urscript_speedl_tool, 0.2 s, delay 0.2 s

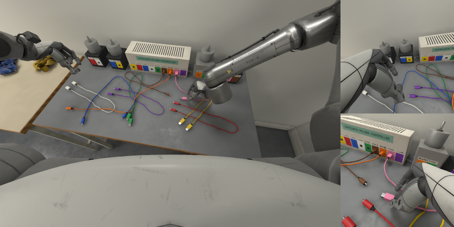R 105 529 396, -41 91 4, 12 1 99, 13, tips 15 30 134, 16 71 135, 7 47 80, -11 44 71. L -396 343 410, 33 94 9, 26 0 -96, 13, tips 16 -30 122, 18 -72 123, 7 -47 80, -11 -43 71. Base. Head 0 62. Camera 1391, 0 88 47, 100 0 0

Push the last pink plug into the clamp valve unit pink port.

speedl(in_tool([-0.012, -0.007, 0.033, 0.00, 0.00, 0.00]), a=5) # right
rq_move(225) # right
set_thumb([0.000, 0.000, 0.000]) # right
set_index([0.000, 0.000, 0.000]) # right
set_middle([0.000, 0.000, 0.000]) # right
set_ring([0.000, 0.000, 0.000]) # right
speedl(in_tool([0.002, 0.005, -0.003, 0.00, 0.00, 0.00]), a=5) # left
rq_move(221) # left
set_thumb([0.000, 0.000, 0.000]) # left
set_index([0.000, 0.000, 0.000]) # left
set_middle([0.000, 0.000, 0.000]) # left
set_ring([0.000, 0.000, 0.000]) # left
set_base([0.000, 0.000, 0.00])
set_head([0.00, 0.00])
